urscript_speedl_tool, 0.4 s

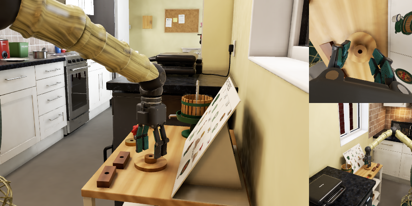R -7 345 858, 0 100 -1, 76 -1 -65, 64. Camera 400, 0 22 98, 100 -1 0

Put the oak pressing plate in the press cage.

speedl(in_tool([0.001, 0.000, 0.042, 0.00, 0.00, 0.00]), a=5)
rq_move(109)
